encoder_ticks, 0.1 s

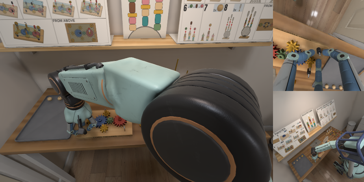R joints -49 22 81 -6 64 -33, 387 419 62, -1 11 -99, 12 99 11, 25, tips 0 -20 146, 18 11 147, -18 10 146. Torso joints 28. Base. Head -3 42. Camera 105 206 518, 74 -4 -67, -5 -100 0
1494,2297,2964,1976,2776,1671,25,0,-20,146,18,11,147,-18,10,146,28,0,0,2048,2015,2526

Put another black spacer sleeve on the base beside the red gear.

1518,2225,3039,1988,2737,1686,25,0,-20,146,18,11,147,-17,10,146,28,0,0,2048,2015,2526
